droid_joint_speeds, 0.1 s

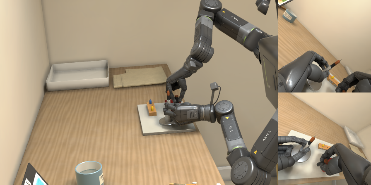R joints 134 47 -124 136 -115 79 -70, 432 -197 79, 0 0 -100, 94 -33 0, 5, tips 15 34 124, 24 53 126, 6 56 125, -10 41 57, -22 41 52. L joints 43 13 -74 118 -38 -71 152, 467 -115 82, 55 -83 -9, -83 -55 0, 6, tips 15 -35 124, 25 -56 126, 6 -57 125, -10 -43 56, -22 -42 51. Torso joints 183. Base. Camera 558 1551 741, 1 -94 -34, -100 1 -6

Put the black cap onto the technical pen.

[0.44, 0.52, 0.30, -0.08, 0.56, -0.42, -1.67, 1.00, 0.000, 0.000, 0.000, 0.000, 0.000, 0.000, 0.000, 0.000, 0.000, -0.010, 0.017, -0.004, -0.006, 0.016, -0.015, 0.00, 0.00, 0.00, 0.00, 0.00, 0.00, 0.00, 1.00, 0.000, 0.000, 0.000, 0.000, 0.000, 0.000, 0.000, 0.000, 0.000, 0.000, 0.000, 0.000, 0.000, 0.000, 0.000, 0.000, 0.000, 0.000, 0.00]
